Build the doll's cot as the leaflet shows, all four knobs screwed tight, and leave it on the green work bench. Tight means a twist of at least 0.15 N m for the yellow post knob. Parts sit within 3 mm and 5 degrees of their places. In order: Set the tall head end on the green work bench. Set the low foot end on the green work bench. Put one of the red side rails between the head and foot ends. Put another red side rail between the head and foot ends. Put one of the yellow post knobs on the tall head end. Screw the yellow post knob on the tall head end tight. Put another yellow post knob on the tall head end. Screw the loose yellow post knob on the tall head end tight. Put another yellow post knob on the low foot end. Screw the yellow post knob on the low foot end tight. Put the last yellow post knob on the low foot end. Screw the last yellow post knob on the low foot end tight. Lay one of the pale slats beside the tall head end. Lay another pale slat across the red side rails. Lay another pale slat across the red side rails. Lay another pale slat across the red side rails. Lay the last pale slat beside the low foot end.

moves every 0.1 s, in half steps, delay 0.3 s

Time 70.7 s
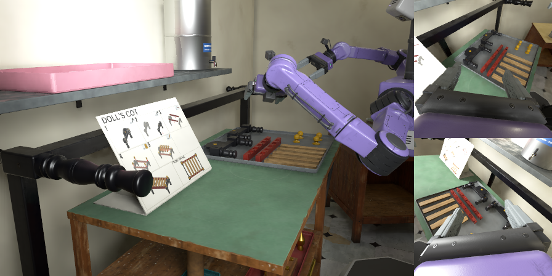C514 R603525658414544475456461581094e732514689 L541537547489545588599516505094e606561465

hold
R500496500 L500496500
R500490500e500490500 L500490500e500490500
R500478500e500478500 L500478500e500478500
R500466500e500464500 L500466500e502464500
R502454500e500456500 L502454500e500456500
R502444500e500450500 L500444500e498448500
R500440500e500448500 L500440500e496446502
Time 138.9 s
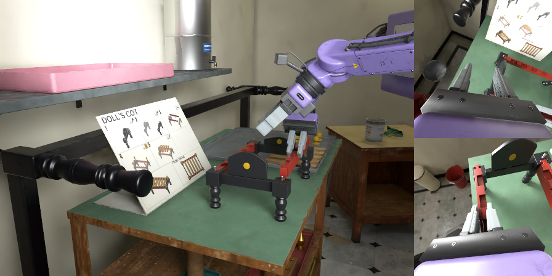C514 R558572496470573438410500543020e603519608 L527542454431571516522500598050e617492380

R502512502498500502500
R502514502496500502500
hold
hold
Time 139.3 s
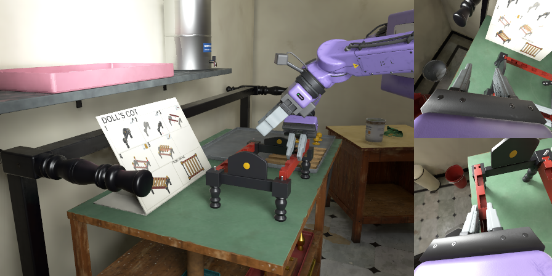C514 R558574496470573438410500544020e603520607 L527542454431571516522500598050e617492380

R502500500
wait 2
R500504500
R500508500
R500516500
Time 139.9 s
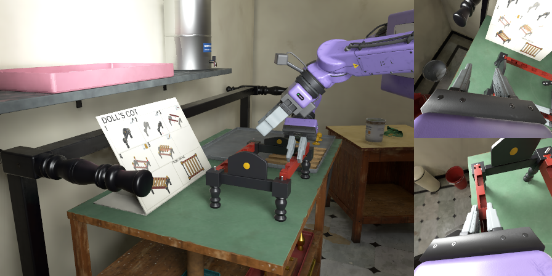C514 R558576496470571437410501543020e604521608 L527542454431571516522500598050e617492380

R500520500
R500518500
R500512500
hold
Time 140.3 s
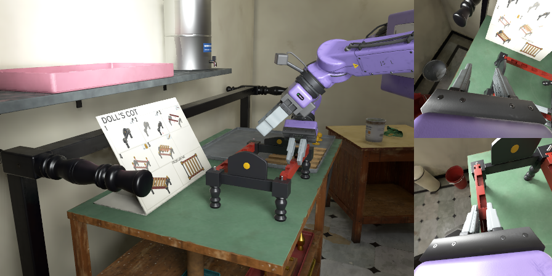C514 R558578496470571437410501544020e604522607 L527542454431571516522500598050e617492380

hold
hold
R500500500500500502516
hold
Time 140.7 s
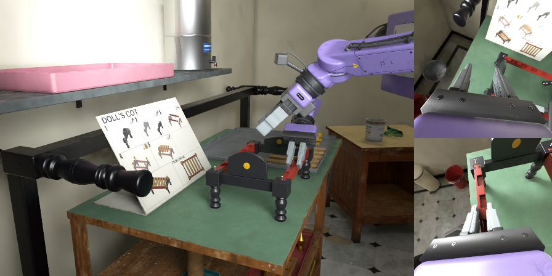C514 R558580496470571437410501544020e604523607 L527542454431571516522500598050e617492380

hold
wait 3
R500486502
R502468504500500498500
R504440520503504494500
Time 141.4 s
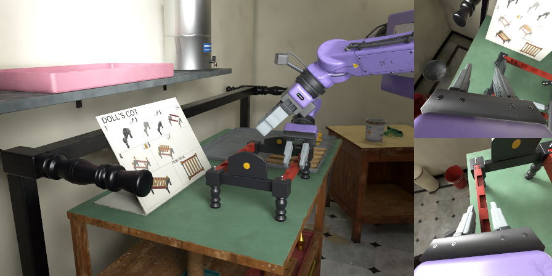C514 R558580496469571437410500544036e605523607 L527542454431571516522500598050e617492380

R508424541507508489512e501454534
R519426576514514479500e514444551
R531442605519522472500
R543464630523528466500
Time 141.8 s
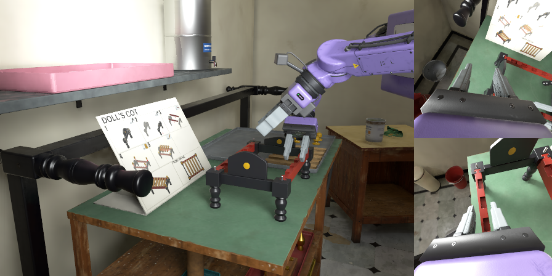C514 R558573498470572438411501545038e604520609 L527542454431571516522500598050e617492380

R550484643525532464500
R553498647527534464500
R555508649527536466500
R555514647527536468500
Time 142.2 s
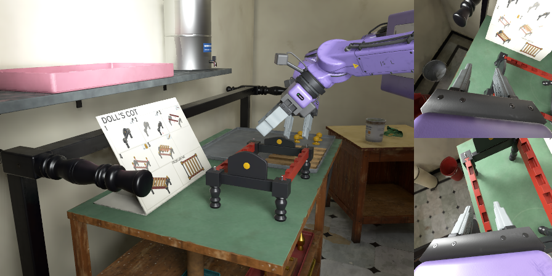C514 R565563521476585453421511560048e612507623 L527542454431571516522500598050e617492380

R557518648527538470500e588472552
R557520648524538474500e596480545
R557522646522540478500
R557524646520540480500
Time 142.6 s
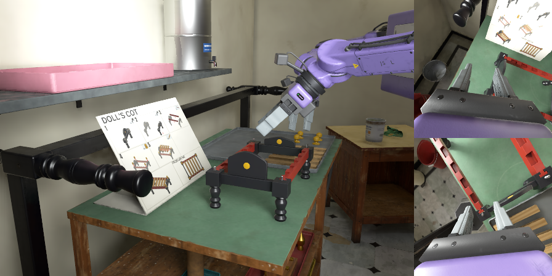C514 R575565548485595472440514579048e626500634 L527542454431571516522500598050e617492380

R558528644520540482500
R558528644517538485500
R560530642515538487500
R562532640513540489500
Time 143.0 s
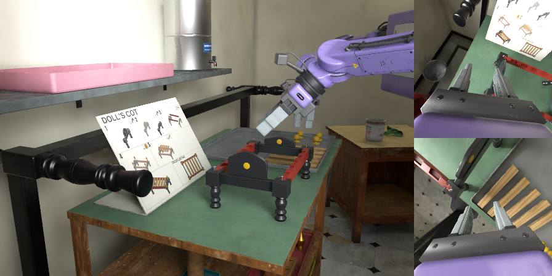C514 R584568572492599485460510591048e641497640 L527542454431571516522500598050e617492380

R562534638511540491500
R562536638509540493500
R562538636507538495500e582474481
R563540632504538496500e570476480
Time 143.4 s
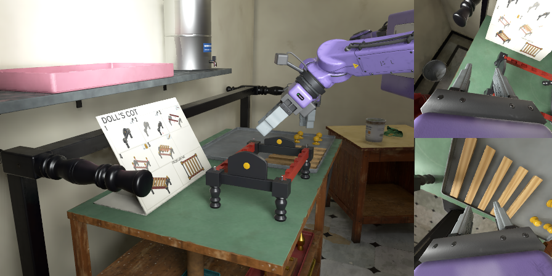C514 R596574600497600496488504599048e667491641 L527542454431571516522500598050e617492380

R563542630504538496500e560480481
R563544628504538498500e544484484
R564548622502536498500e535490487
R559550606500532500500
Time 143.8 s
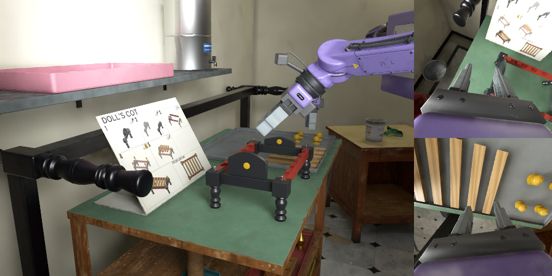C514 R606581622499600499509501600048e678488639 L527542454431571516522500598050e617493380

R553548587500526500500
R537536557502518500500
R525526532502510500500
R511512513
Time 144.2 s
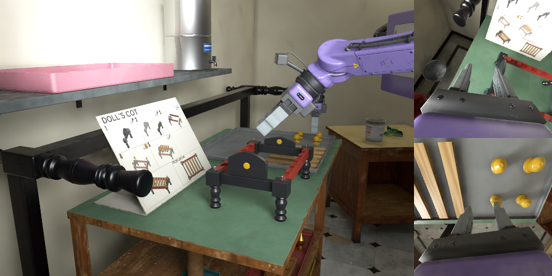C514 R618591645500600499533501594048e685486636 L527542454431571516522500598050e617492380

R506506505500502500500
hold
R500500500
hold
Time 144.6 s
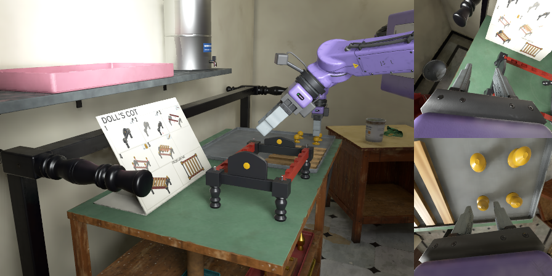C514 R622594650500600500537500593048e686487636 L527542454431571516522500598050e617492380

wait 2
R500506500
R500516498
R498528498500500498500
R500536498
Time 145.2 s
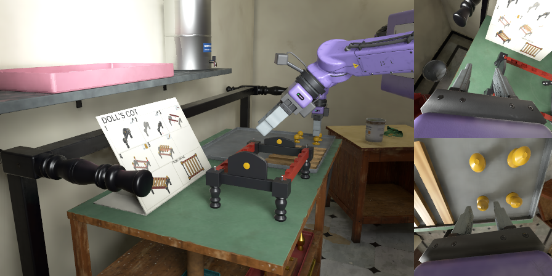C514 R622595650500600500537500593048e686487636 L527542454431571516522500598050e617492380

R500532500
R500522500
R500510500
hold
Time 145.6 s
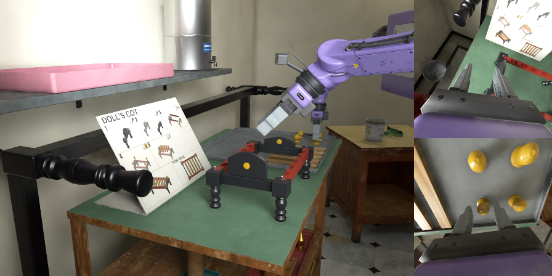C514 R621600649500600500537500593048e683488637 L527542454431571516522500598050e617492380

hold
hold
R500500500500500500460
R500500500500500500460
R500500500500500500463
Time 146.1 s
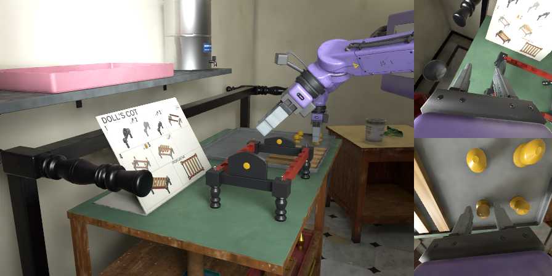C514 R621602649500600500537500593048e681489638 L527542454431571516522500598050e617492380

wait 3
R500490500
R500478500
R500462498
R500452498
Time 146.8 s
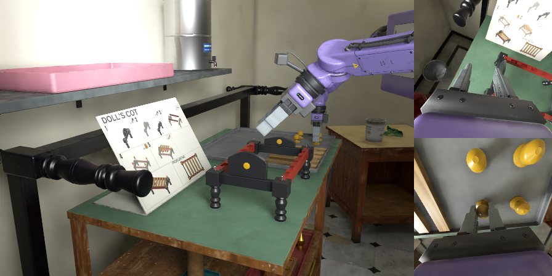C514 R621602649500600500537500593026e681489638 L527542454431571516522500598050e617492380

R500456500
R500468500
hold
hold
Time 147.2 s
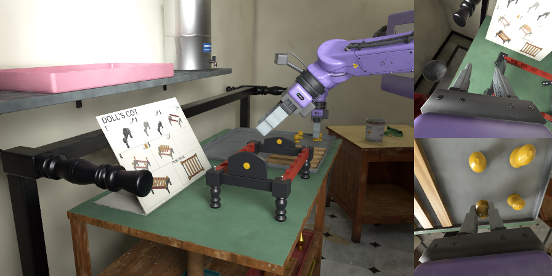C514 R621596649500600500537500593026e685488637 L527542454431571516522500598050e617492380

hold
hold
B500500507
B500500520
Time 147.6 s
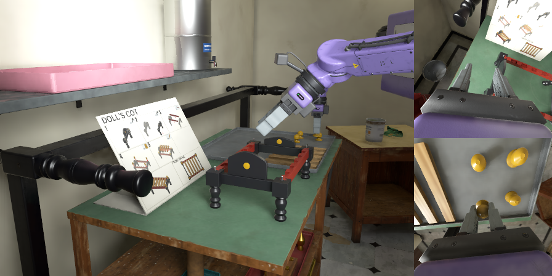C514 R621592649500600500537500593026e687487636 L527542454431571516522500598050e617492380

L500500498 B500500535
R498498498 L500500496 B500500548
B500500559
R498498498 L502500496 B500500567
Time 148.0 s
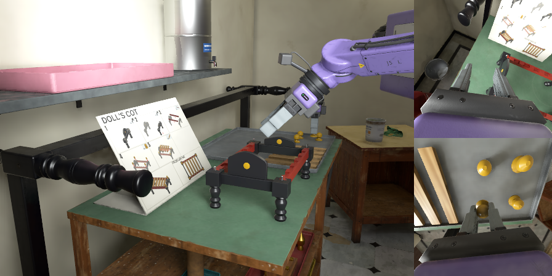C514 R614592647500600500532500595026e680487636 L530542447430571512517500599050e624492378

B500500572
B500500575
R498500500 B500500575
B500500571
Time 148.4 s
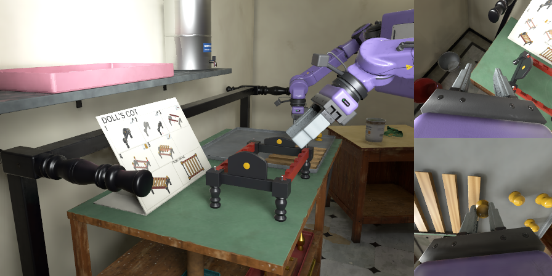C514 R591592635500600500517500599026e662487637 L542542424429571500500500600050e642492372

R500500500 B500500564
B500500555
B500500544
R502500502 L498500502 B500500531
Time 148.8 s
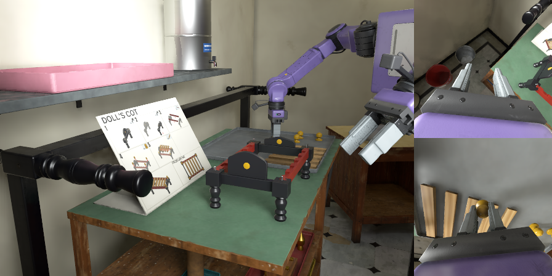C514 R563592613501600500493500600026e628487630 L566542396431571484477500597050e679492370

R502500502 B500500517
R502500502
R502500502 L498500502
hold
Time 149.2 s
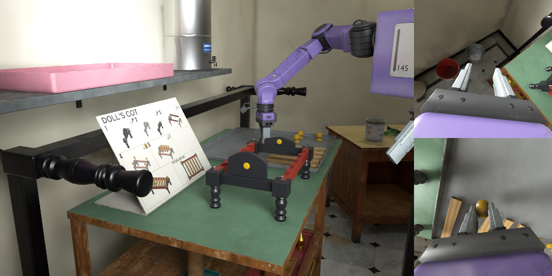C514 R553592602500600500483500598026e616487625 L577542386433571477467500594050e692492372

hold
hold
R497482492500494500500 L493494515500504500500
R492460481500486500500 L483488537500510500500
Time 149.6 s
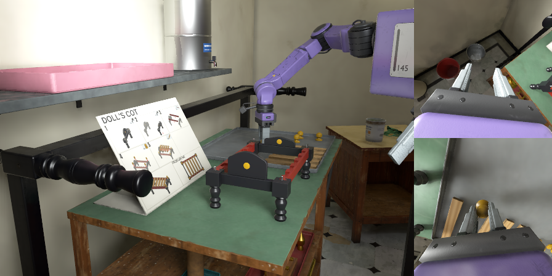C514 R553592602500600500483500598026e616487625 L577542386433571477467500594050e692492372

R480432456500468500500 L468488571500520500500
R468416431500448500500 L455494600500528500490
R456414404500428500500 L443506623500534500500
R448424387500416498500 L438518633500538500500
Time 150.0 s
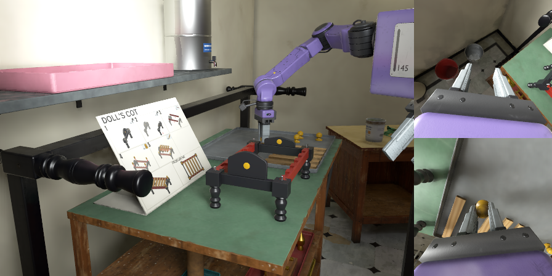C514 R552587600500600500477500597026e617486625 L575541391433571479471500596050e690492371

R443436374500406498500 L436526637500538500500e399516511
R439446368498402498500 L436532637500538500500
R440454366498400500500 L438536637502538500500
R438460364498400500500 L438538635502538500500
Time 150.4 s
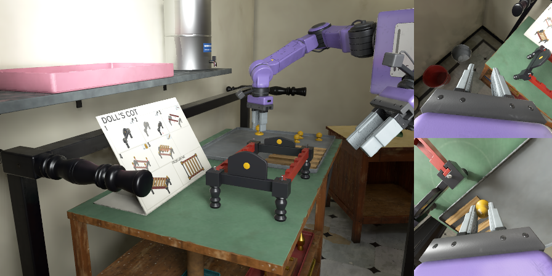C514 R543571579500600501430500572026e607486623 L563543416430571496495500600040e670493372

R438466362500398502500 L438542633502536502500
R438472362500396502500 L436544631500536502500
R438476362500396500500 L439548625500534502500e406536564
R438480362498396500500e400526401 L441548617500532500500
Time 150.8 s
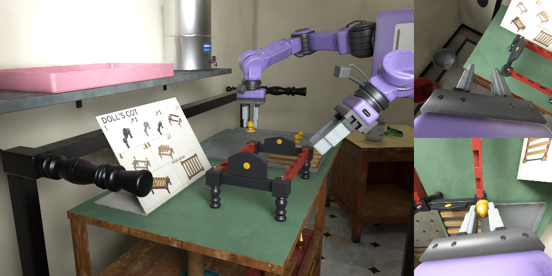C514 R531563554501600500401501515026e587492615 L551550441431571513518500598040e650497379

R438484360498396500500 L447546598502526500500
R438490360498396502500 L453540578502520502500
R436494360498394502500 L465532551502512502500
R438502362500396502500 L477522530500508502500
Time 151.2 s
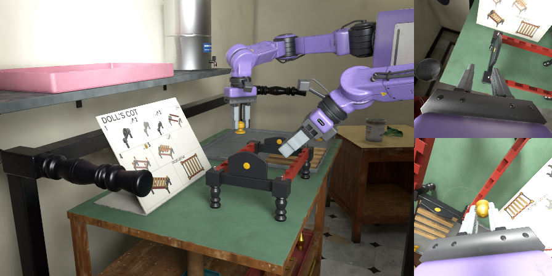C514 R521559532501600500409501458026e572496602 L541558461434571525536500593040e637501387

R440514366500398502500 L489512513
R443526374498406504500
R453542397498422504500e484520380
R464552427498442502500
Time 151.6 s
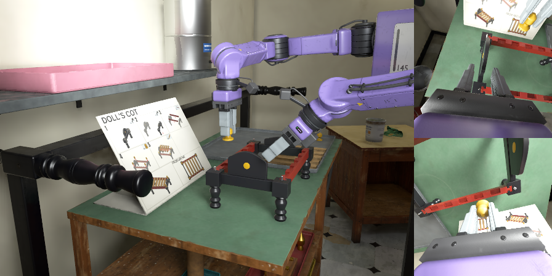C514 R510559506501600501456501410026e558497578 L535564470436571530543500590040e629505396

R479550460500466502500
R489540483500484502500
R496524498
hold
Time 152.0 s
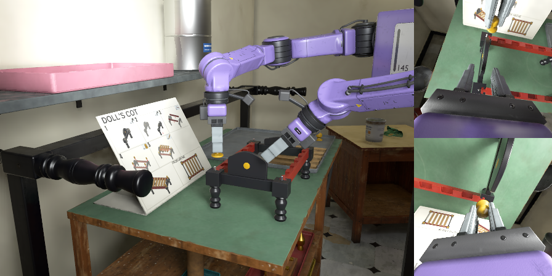C514 R502568487501600501503501400026e554500551 L534564470436571531544500590040e628505397

hold
hold
hold
hold
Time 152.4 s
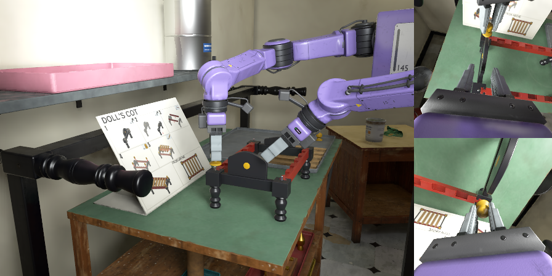C514 R501571487500600500505500400026e554501550 L534564470436571531544500590040e628505397

L498506502
R498502502 L494516503
R498508502 L485530507
R498514500 L477538510502500498500
R500518500 L473542514
R500518500 L473538514
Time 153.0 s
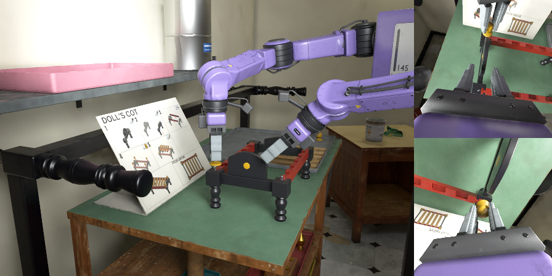C514 R501571487500600500505500400026e554502550 L534566471436571531544500590040e627507398

R500514500 L479528512
R500510500 L485518509
hold
hold
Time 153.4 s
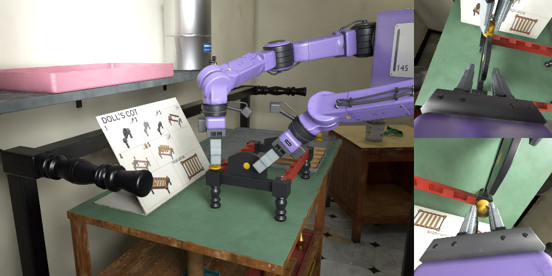C514 R501574487500600501505501400026e554503549 L529572473437571531544499590040e625510403

hold
R500504500500500500500 L500500500500498500460
hold
hold
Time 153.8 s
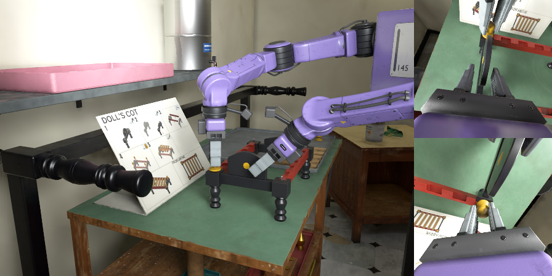C514 R501575487500600500505500400026e554503549 L527575474437571531544499590040e624511405

L498500500500500500500
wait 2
R500504500500548500500
R500504500500596500500
R500504500500628500500
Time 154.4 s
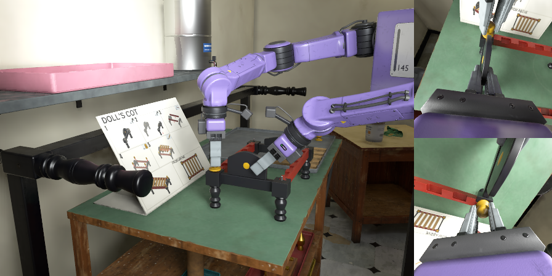C514 R501575487500600500505500400026e554503549 L527575474436571531543499590014e624511405

R500504500500634500500e504518502
R500504500500636500500
R500504500500638500500
R500504500500638500500
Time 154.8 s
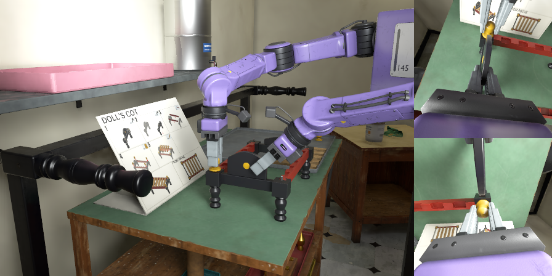C514 R501575487500600500459500409026e555504549 L527575474436571531543499590014e624511405

R502504500500636500500
R502504500500636500500e506520503
R502504500500636500500
R502504500500636500500
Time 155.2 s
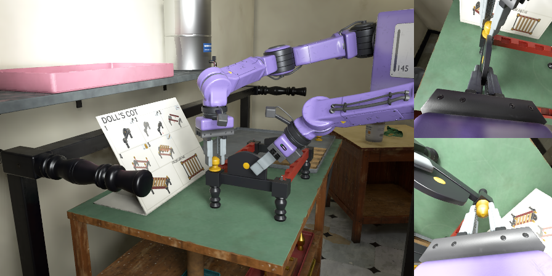C514 R501575487500600500401500483026e555507549 L527575474437571531543499590014e624511405

R502504500500636500500
R502504500500636500500
R502504500500638500500
R502504500500638500500e508522499
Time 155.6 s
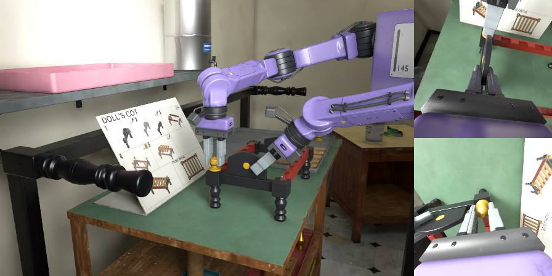C514 R501575487500600500423500564026e556510549 L527575474436571531543500590014e624511405

R502504498500636500500
R502504498500636500500
R502504498500636500500
R502504498498636500500
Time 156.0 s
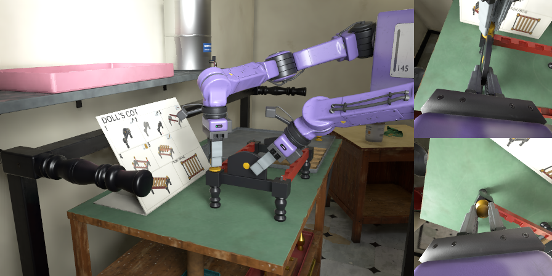C514 R501575487500600500500500600026e557513549 L527575474436571531544500590014e624511405

R502504498498636500500e508524495
R502504498500636500500
R502504498500636500500
R502504498500636500500
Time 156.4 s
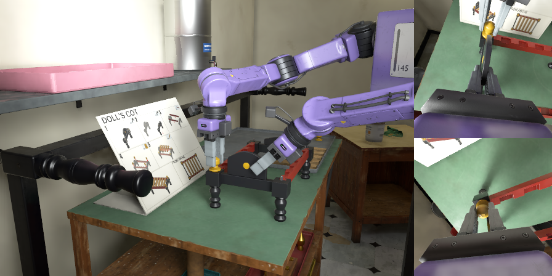C514 R501575487500600500576500565026e558516548 L527575474436571531543500590014e624511405

R502504498500638500500 L500500500
R502504498500638500500
R502504498498628500500
R502504498498588500500
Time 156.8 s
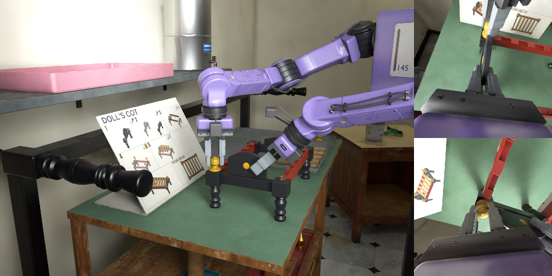C514 R501575487500600500599500485026e560519546 L527575474436571531543500590014e624511405

R500504498500542500510
hold
hold
R500500500
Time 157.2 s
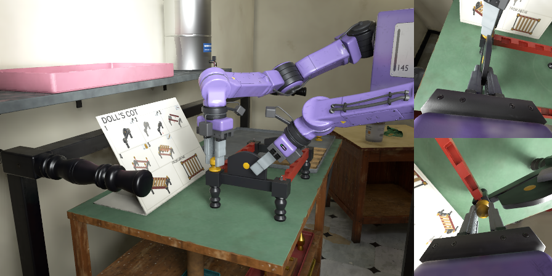C514 R501575487500600500566500425026e561521546 L527575474436571531543500590014e624511405

R502500502498492500500
R500500502498452500500
R500500500500404500500
R500498498500372500500
